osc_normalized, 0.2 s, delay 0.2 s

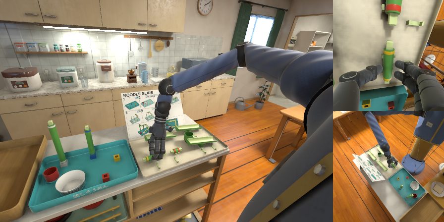R 622 -226 36, -9 31 -95, -92 34 20, 30, tips 0 -27 176, 15 26 178, -15 26 178. Base. Camera 173 191 595, 60 -67 -44, -73 -69 5

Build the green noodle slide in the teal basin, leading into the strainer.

[0.001, 0.000, -0.003, 0.000, 0.000, 0.000, 0.61, 0.000, -0.006, 0.003, 0.000, 0.000, 0.000, 0.000, 0.000, 0.000, 0.000, 0.000, 0.000]
